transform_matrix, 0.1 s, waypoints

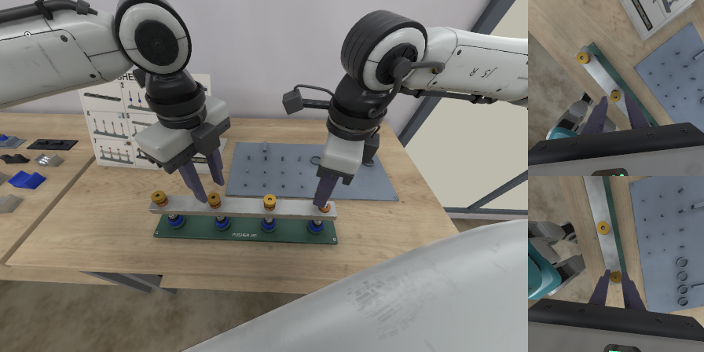R 312 -217 154, 0 0 -100, 73 -68 0, 27. L 398 -1 168, 1 0 -100, 61 -80 0, 40. Base. Head -20 50. Camera 142 -26 480, 60 -22 -77, -34 -94 0
right matrix: 0.679 0.734 -0.002 0.312 0.734 -0.679 -0.004 -0.217 -0.004 0.001 -1.000 0.154; gripper: 0.027
left matrix: 0.796 0.606 0.005 0.398 0.606 -0.796 0.004 -0.001 0.006 0.000 -1.000 0.168; gripper: 0.040
base: 0.000 0.000 0.000
head: -0.349 0.871

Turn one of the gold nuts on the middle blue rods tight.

right matrix: 0.683 0.730 -0.001 0.304 0.730 -0.683 -0.005 -0.227 -0.004 0.003 -1.000 0.152; gripper: 0.000
left matrix: 0.787 0.617 0.004 0.396 0.617 -0.787 0.002 -0.001 0.004 0.001 -1.000 0.144
head: -0.347 0.871
